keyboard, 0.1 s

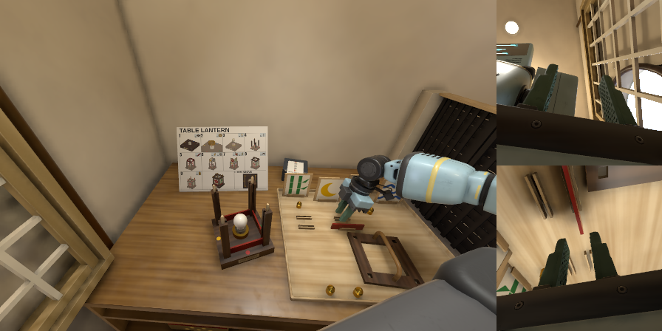R 333 519 443, -18 98 0, -4 -1 -100, 27. L -283 404 -74, -19 -88 44, -96 7 -26, 52. Base. Camera 1455, 0 57 82, 100 0 0

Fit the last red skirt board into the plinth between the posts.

-
